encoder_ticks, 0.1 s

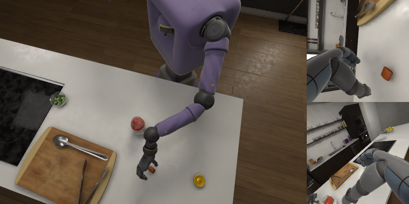R joints 99 38 -50 140 -119 90 -40, 373 -59 486, 31 84 -45, 94 -35 0, 83, tips 17 -11 104, 26 92 107, 7 92 107. L joints 54 48 -43 58 13 -61 18, 595 617 94, -12 59 -80, -96 -28 -7, 62, tips 17 -2 106, 26 -79 107, 7 -79 107. Torso joints 439. Camera 581 651 982, -18 -36 -92, -88 47 -1
3176,2486,1475,3640,699,3077,1591,83,17,-11,104,26,92,107,7,92,107,2665,2593,1553,2712,2198,1351,2255,62,17,-2,106,26,-79,107,7,-79,107,439

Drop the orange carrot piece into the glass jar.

3176,2486,1475,3640,699,3077,1591,83,17,-11,104,26,92,107,7,92,107,2672,2563,1516,2689,2166,1352,2212,62,17,-1,106,26,-79,107,7,-79,107,440
